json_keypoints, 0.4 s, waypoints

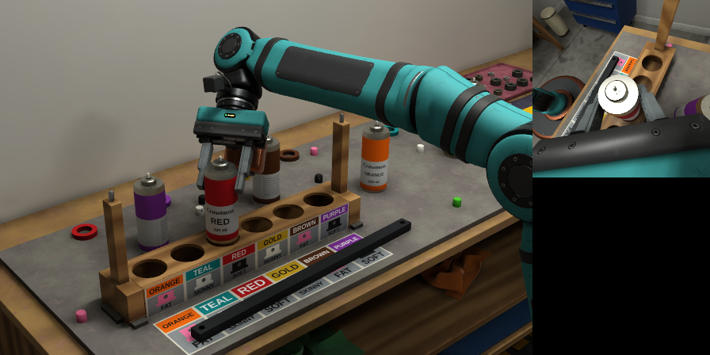R 711 -6 169, -25 69 -68, 94 34 0, 51. Base. Camera 29 897 738, 49 -75 -44, -84 -55 -1
{"arm": {"points": [741.3, -88.8, 250.7, 678.2, -17.9, 169.2, 744.8, 6.1, 169.2]}, "base": [0.0, 0.0, 0.000]}

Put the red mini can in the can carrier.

{"arm": {"points": [741.7, -88.6, 203.8, 683.3, -16.0, 122.3, 740.6, 4.6, 122.4]}}
